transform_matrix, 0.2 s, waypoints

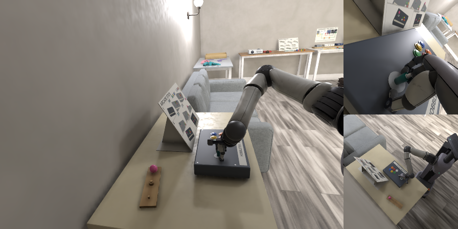R 379 -335 57, 13 -2 -99, 0 -100 2, 24, tips 13 13 91, 14 63 92, 5 37 57, -8 35 51. Base. Camera 542 379 553, 3 -93 -37, -100 0 -9
matrix: 0.991 0.000 0.133 0.379 0.002 -1.000 -0.019 -0.335 0.133 0.019 -0.991 0.057; gripper: 0.024; thumb: 0.013 0.013 0.091; index: 0.014 0.063 0.092; middle: 0.005 0.037 0.057; ring: -0.008 0.035 0.051
base: 0.000 0.000 0.000

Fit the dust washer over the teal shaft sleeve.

matrix: 0.991 0.000 0.133 0.379 0.003 -1.000 -0.019 -0.335 0.133 0.019 -0.991 0.056; gripper: 0.033; thumb: 0.012 0.005 0.093; index: 0.013 0.071 0.093; middle: 0.005 0.037 0.059; ring: -0.008 0.034 0.053
